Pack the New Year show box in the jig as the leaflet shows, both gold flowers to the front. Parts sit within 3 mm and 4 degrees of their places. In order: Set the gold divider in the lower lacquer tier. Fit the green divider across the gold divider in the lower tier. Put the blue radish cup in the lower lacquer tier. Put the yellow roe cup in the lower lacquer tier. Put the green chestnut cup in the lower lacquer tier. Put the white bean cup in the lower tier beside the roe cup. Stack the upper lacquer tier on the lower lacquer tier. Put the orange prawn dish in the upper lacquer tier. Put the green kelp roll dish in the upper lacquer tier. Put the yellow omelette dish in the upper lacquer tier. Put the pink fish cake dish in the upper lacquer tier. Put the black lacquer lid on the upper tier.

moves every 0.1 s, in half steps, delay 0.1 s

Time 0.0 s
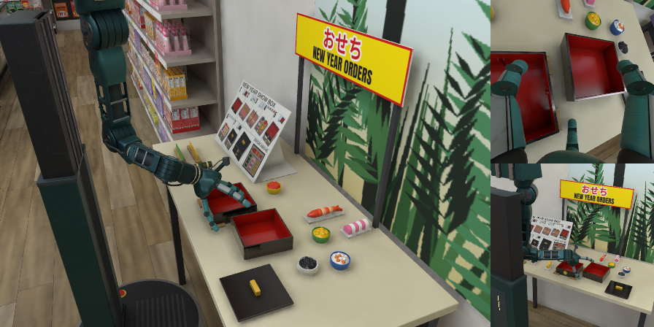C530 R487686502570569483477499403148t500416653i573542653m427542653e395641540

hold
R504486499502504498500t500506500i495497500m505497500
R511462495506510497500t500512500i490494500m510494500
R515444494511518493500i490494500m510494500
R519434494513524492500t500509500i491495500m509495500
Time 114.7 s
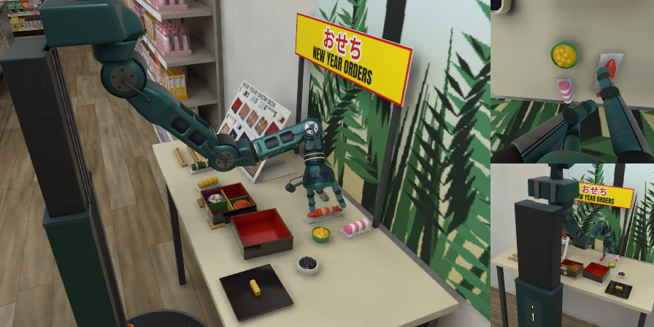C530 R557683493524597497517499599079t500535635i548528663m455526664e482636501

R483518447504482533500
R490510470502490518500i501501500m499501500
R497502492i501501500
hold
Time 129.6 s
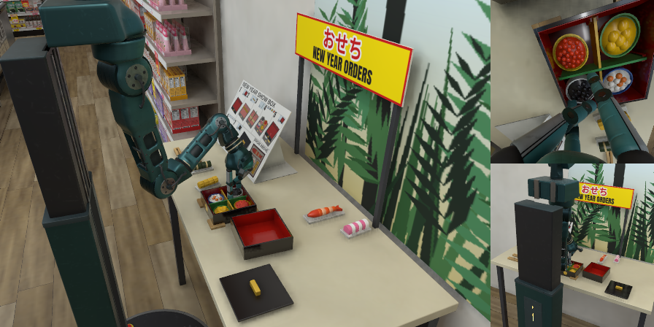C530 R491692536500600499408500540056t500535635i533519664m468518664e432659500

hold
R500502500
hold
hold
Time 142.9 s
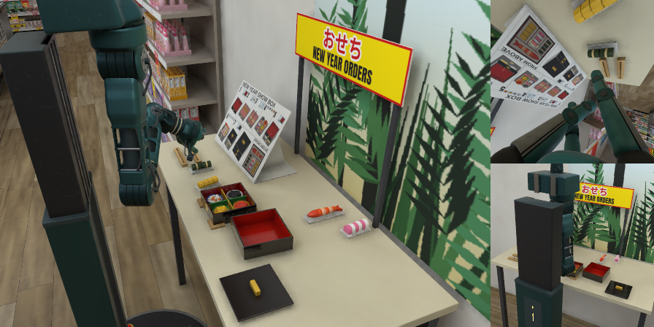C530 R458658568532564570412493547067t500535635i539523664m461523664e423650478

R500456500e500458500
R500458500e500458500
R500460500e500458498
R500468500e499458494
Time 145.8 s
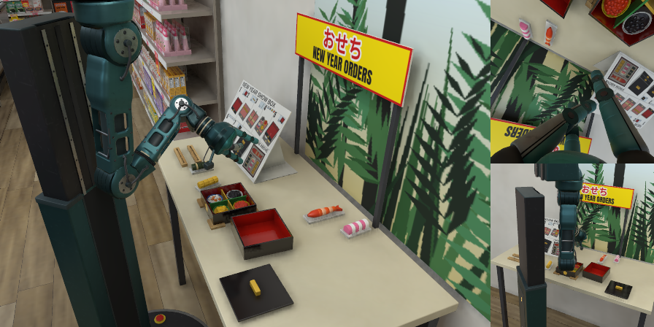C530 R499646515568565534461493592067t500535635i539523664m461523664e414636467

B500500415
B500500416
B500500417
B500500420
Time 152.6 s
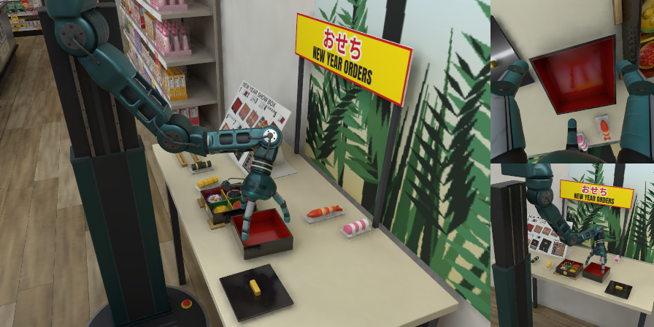C530 R506682483499600500547500588144t500421653i570541653m429541653e448621500

Rt500508499i491495499m509495499
Ri492496500m508495500
Rt500503500i496498500m504498500
Rt500497501i497498501m503498501
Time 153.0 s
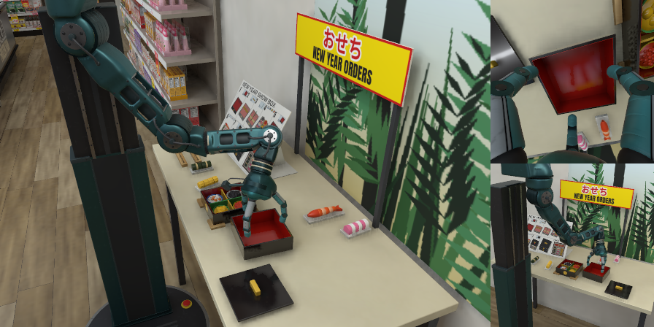C530 R506682483499600500547500588117t500433652i558533653m442534653e448621500

Rt500505502i486492501m514492501
Rt500500499i499499500m501499500
Rt500504500i496498500m504498500
Rt500500499i506503499m494503499
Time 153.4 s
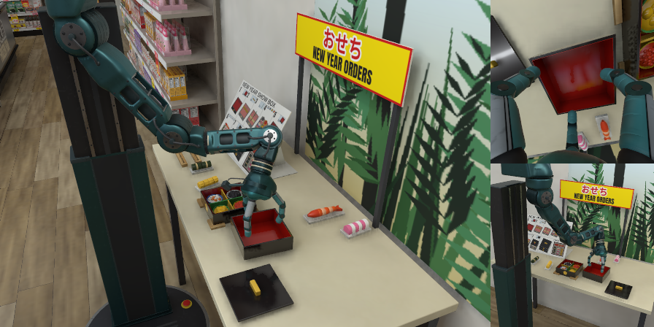C530 R506682483499600500547500588106t500435653i552530653m448530653e448621500

hold
R500512500
R498534502
R498550502
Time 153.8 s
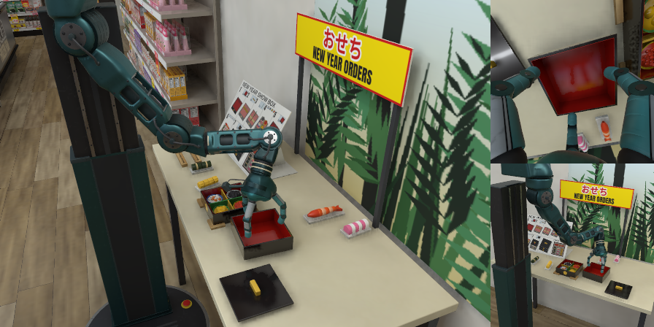C530 R506684483499600500547500588113t500435653i556532653m444532653e449621500

R500558502500502498500
R500552500
R500542500
R500526500
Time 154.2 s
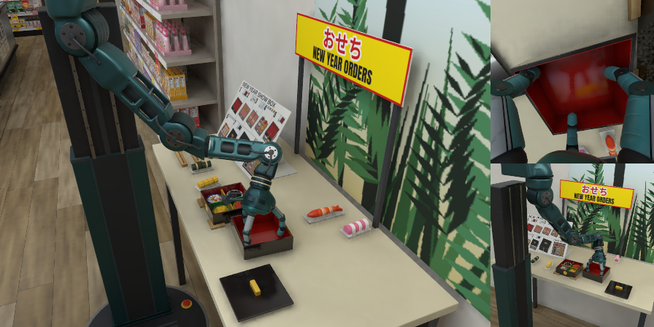C530 R506696483500600500547500588113t500435653i556532653m444532653e450619500

hold
hold
hold
R500500500
hold
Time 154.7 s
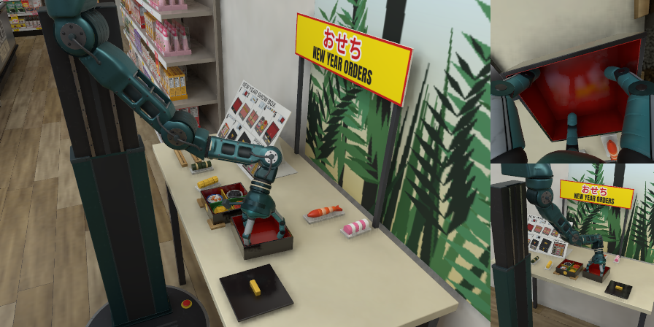C530 R506698483500600500547500588113t500435653i556532653m444532653e452618500

hold
Rt500494500i506503500m494503500
hold
Ri506503500m494503500
Rt500495500i507504499m494503499
Ri508505499m493504499
Ri509505498m492505498
Rt500494500i511507497m490506498
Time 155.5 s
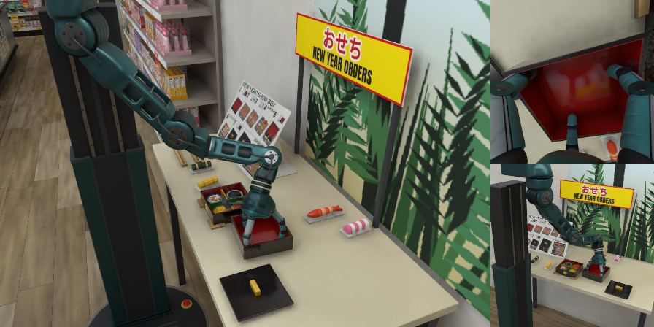C530 R506698483500600500547500588123t500430654i561535654m439535653e452618500

Rt500492499i514508496m488507497
Rt500489498i515509495m486508496
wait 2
Rt500486496i508505497m491505497
R500498498t500481494i512507495m487508495
R500482498t500479492i514508494m485509494
R504464501502502498500i515509494
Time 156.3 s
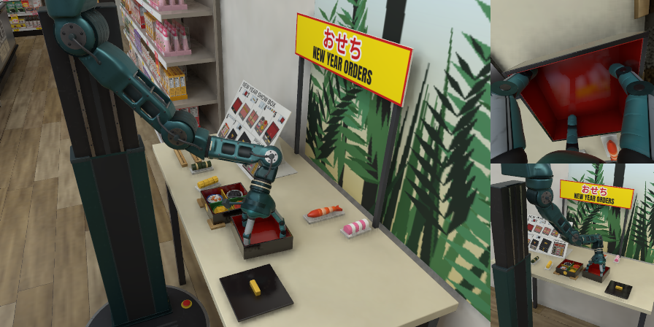C530 R506697483500600500547500588127t500430655i563536654m437537654e451619500

R521464511503514490500
R540474521504530482500
R555474529507544477500
R564470533510552473500
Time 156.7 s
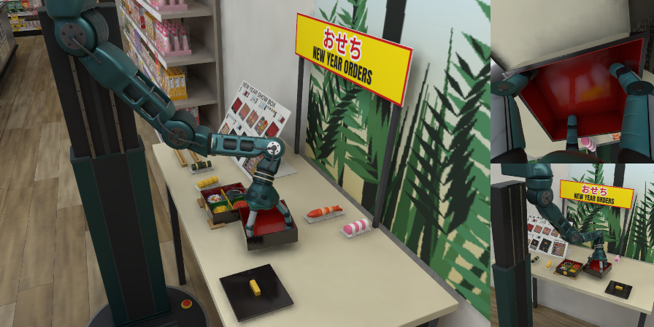C530 R512691486509600502560493580127t500431654i564537654m437537655e452618500

R562470534510556473500
R554470535509558475500
R546472536511558475500
R539472538513558478500
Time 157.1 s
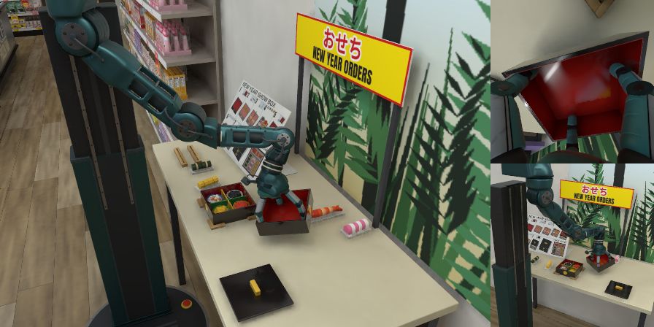C530 R525685494529596500584475547127t500431654i564537654m437537655e458613501

R531474536513560481500
R524476535514560484500
R517478537514560488500
R509478538515562490500
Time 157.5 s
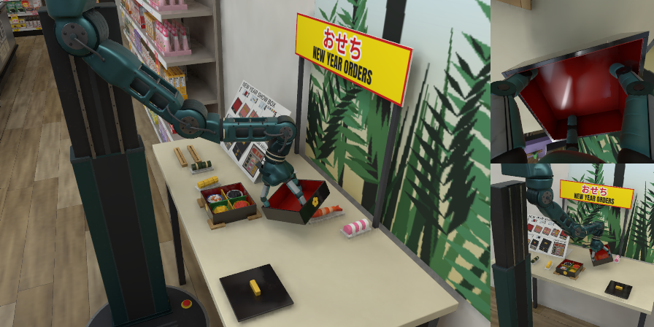C530 R532680502540591493592460503127t500431654i564537654m437537655e459611503

R499480536517562492500
R490486533519562494500
R482492530519560494500
R474494529519560496500
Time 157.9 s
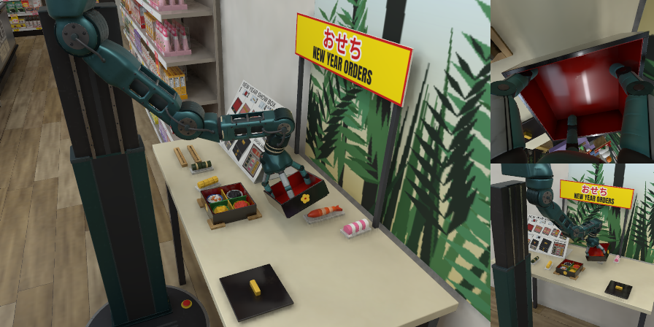C530 R531677509539591486580459457127t500431654i564537654m437537655e457613505

R464494531520560501500
R457494533522560503500
R447496535524560505500
R441498537525558507500
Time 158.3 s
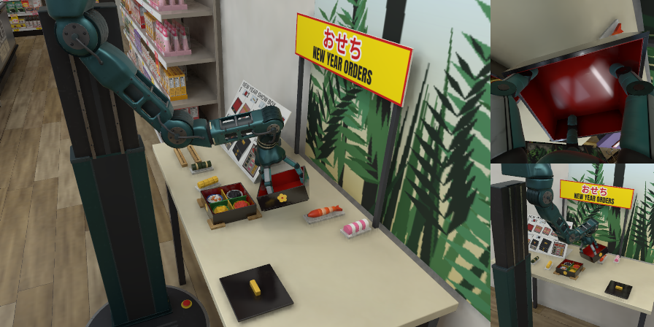C530 R521676517530594485547471417127t500431654i564537654m437537655e447622506

R433502535523558511500
R427506533520558513500
R419512530520560513500
R418518527519560513500
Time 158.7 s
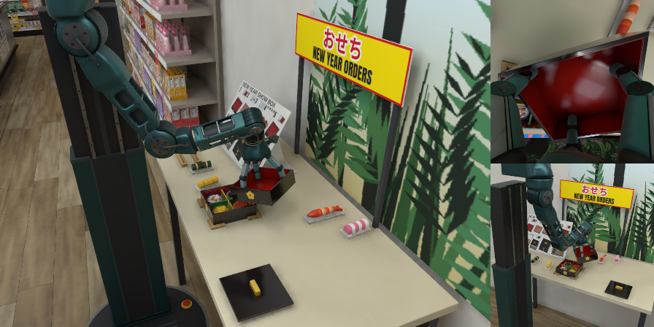C530 R508677524517598490513487402127t500431654i564537654m437537655e437628506

R414522523516558514500
R415524521514556514500
R425522518512548514500
R440518514509536511500
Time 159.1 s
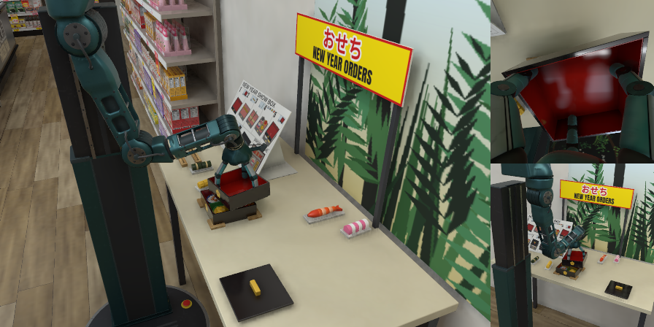C530 R489682529504600497471498404127t500431654i564537654m437537655e419635505

R467510508505520507500
hold
hold
hold
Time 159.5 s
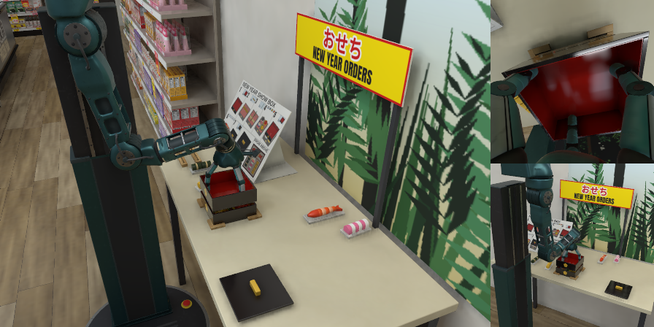C530 R483684531500600500459500409127t500431654i564537654m437537655e411636504

R500502500
R498506502498498500500
R498508502
R498508500
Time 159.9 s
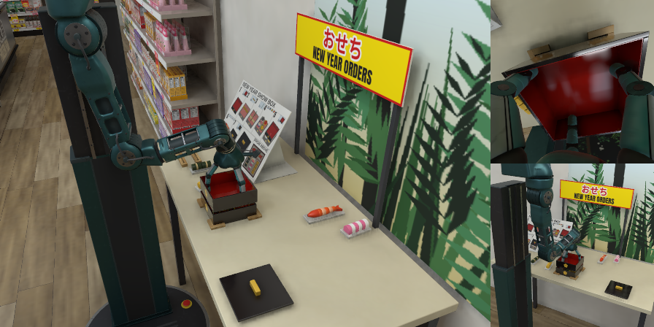C530 R483685531500600500460500408127t500431654i564537654m437537655e411636504

R500508500
R500506500
R500504500
R500504500
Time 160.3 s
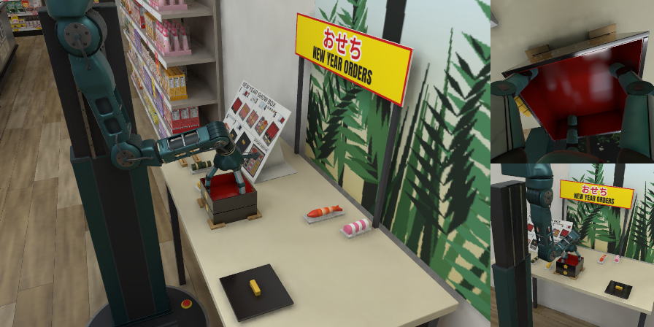C530 R483687531500600500460499408127t500431654i564537654m437537655e411636504

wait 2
Rt500499499i502501498m498501498
Rt500503498i497498498m503499498
Ri494497498m506497498
Ri493496499m506496499
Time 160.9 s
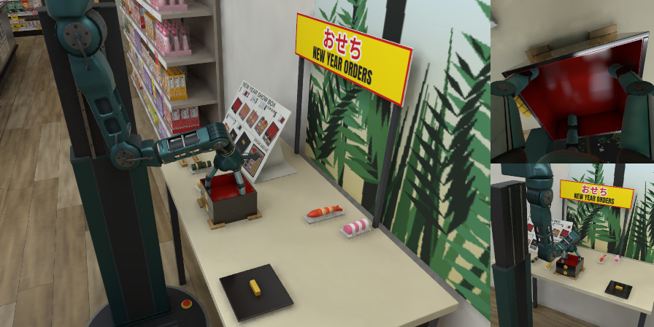C530 R483688531500600500460500408120t500434653i561535654m440535654e411636504

Ri497499499m502499499
R500500500t500501500i496498500m503498500
Rt500502500
Rt500503500
Rt500508501i488493500m512493500
Rt500501500i499500500m501499500
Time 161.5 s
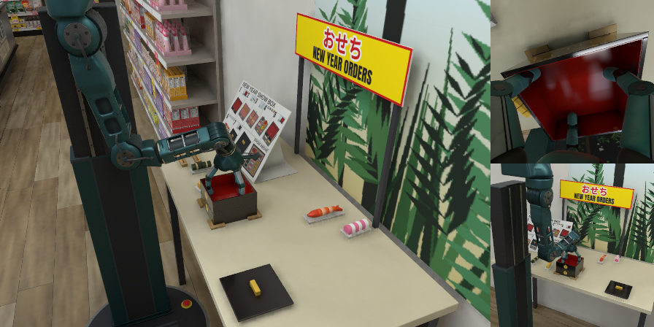C530 R483688531500600499460499408109t500437652i554531653m445532653e411636504

Rt500505500i494496500m506496500
Rt500497500i505503500m495503500
Rt500498500
hold
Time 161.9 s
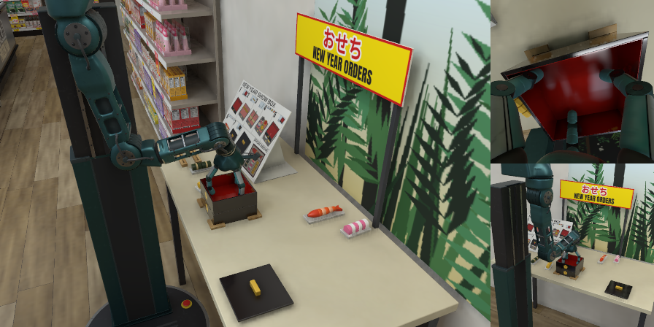C530 R483688531500600499460499408099t500440653i549528653m450529653e411636504

hold
R500482500t500505500i498499500m502499500
R498464500t500511500i493496500m507496500
R500454500t500514500i490494500m509495500
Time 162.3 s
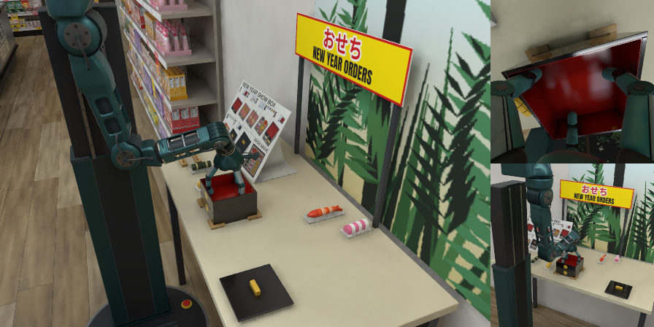C530 R483686531500600499460499408106t500438653i553531653m446531653e411636504

R500454500t500509500i490494500m509495500
R500456500i490494500m510494500
R501458496500502498500t500503500i490494500m510494500
R508466473499508492500t500508500i490494500m510494500
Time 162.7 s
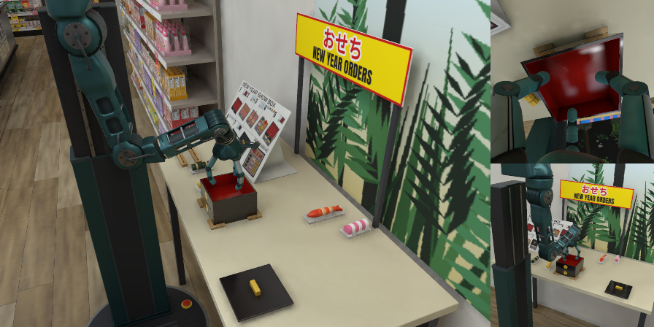C530 R483677531500600499460499408082t500451653i542524653m457525653e413636504

R513474445496514485500t500512500i489494500m511494500
R518478424493522477500t500512500i495497500m510494500
R522476410492530467500t500510500i495497500m505497500
R523478406493534461500i497498500m504498500
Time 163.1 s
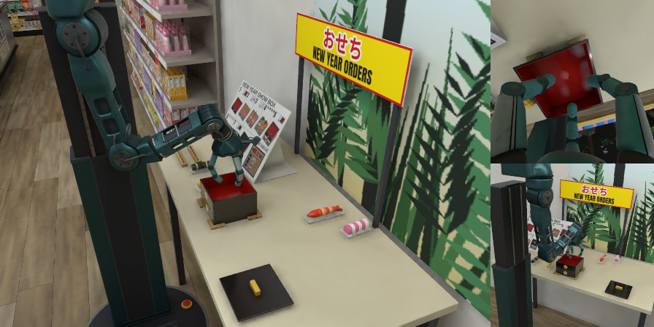C530 R486670520511599497451502413056t500462653i531518653m469518653e409637502

R520484408494536457500t500503499i495497498m505497498
R520490412498536455500t500507498i489494497m511494497
R522494412500534456500t500501500i499500500m501500500
R524498410502532454500
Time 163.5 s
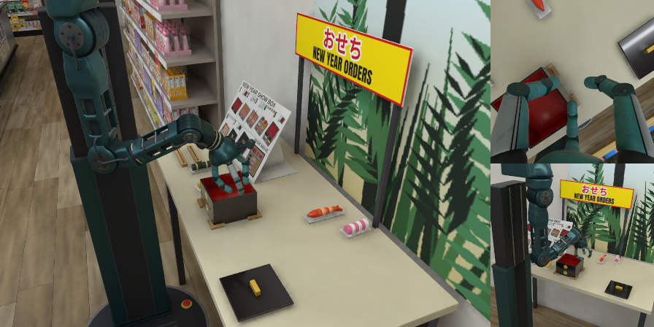C530 R492666498542590487431522430039t500470651i523513651m477513651e392637502

R524502408504530454500
R525504406506528456500
R522504408508526459500
R519502418506520469500
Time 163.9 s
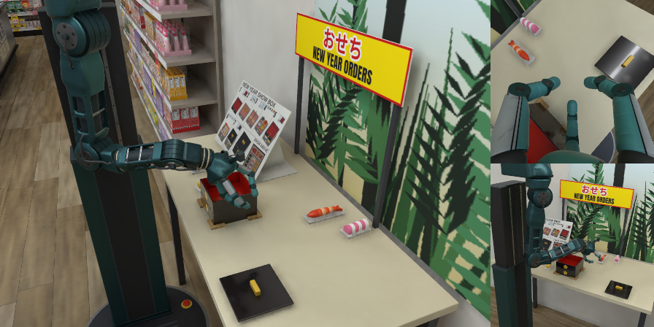C530 R498665478565573479429547447045t500469652i527515652m473515653e388637506

R517502434503512478500
R511500463502506488500
hold
hold
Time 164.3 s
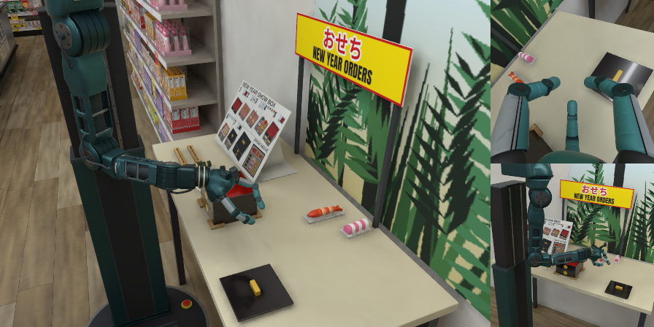C530 R501666466572565476433558455045t500469652i527516653m473515653e391637506

R500500502
hold
B502500505
B504500515
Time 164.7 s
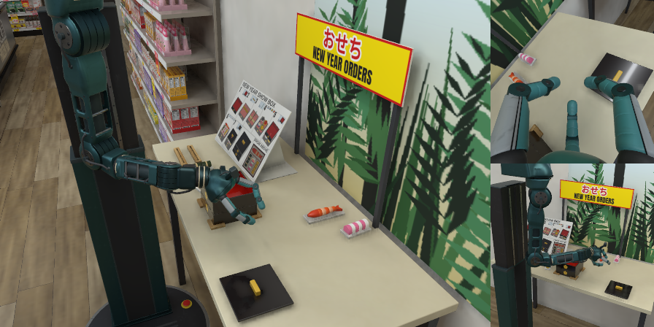C530 R501665466572564475433559455045t500469652i527516653m473515653e391637506

B507500527
R502500500 B511500538
B514501547
B516501555
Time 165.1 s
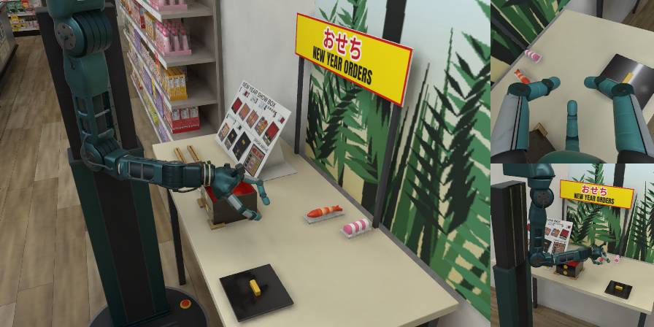C530 R507665473574564482437558449045t500469652i527516653m473515653e394637502

B518501562
B520501568
R500500502 B521501574
B522502577
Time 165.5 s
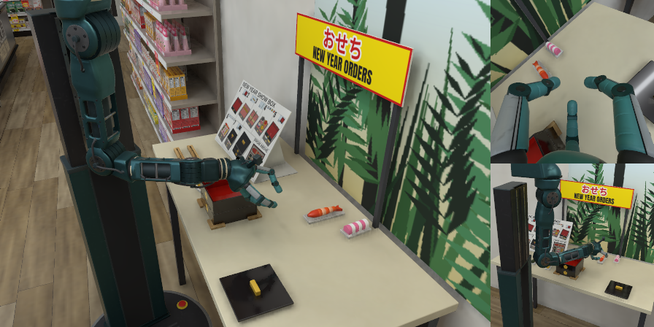C530 R516665487576564494446558439045t500469652i527516653m473515653e399637497

B523502579
B523502579
B523502578
B522502576
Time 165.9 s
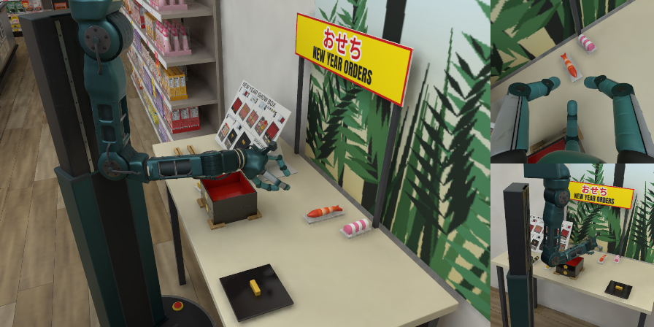C530 R526665512575564515464558427045t500469652i527516653m473515653e412637490

B521502572
B519502566
B517501559
R500500500 B515501550
